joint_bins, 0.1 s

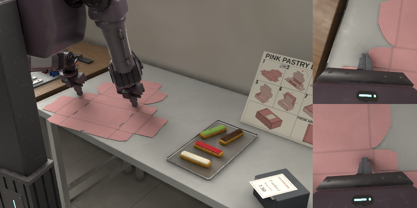R joints 18 0 -40 57 1 -54 37, 526 -22 18, 34 2 -94, 3 -100 0, 0. L joints 4 -2 9 70 1 -54 -8, 517 275 15, 34 2 -94, 4 -100 -1, 0. Torso joints 930. Base. Camera -761 -818 836, 77 41 -48, 46 -89 -2

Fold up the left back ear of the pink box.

128 130 132 128 125 129 127 0 131 127 123 125 132 129 129 12 128 128 128 128
